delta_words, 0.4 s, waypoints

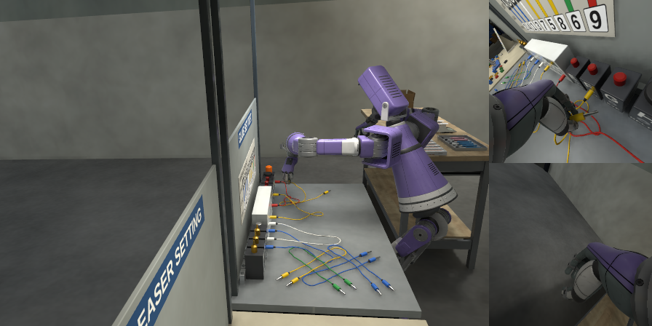R 715 674 2333, 0 100 0, -54 0 84, 26, tips 15 26 124, 24 67 125, 6 67 125, -10 40 66. L 206 776 1956, 10 98 18, 48 -21 85, 8, tips 14 -33 124, 24 -56 126, 7 -57 125, -10 -42 56. Base. Camera 899, -2 32 95, 100 5 0

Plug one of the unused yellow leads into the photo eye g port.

R right 0 open 1t500500500m500500500r500500500 L left 5 down 20 away 19 tipaway 1 ccw 16 tipright 4 close 8t502484495i498509496m499506497r500500500 B500500500
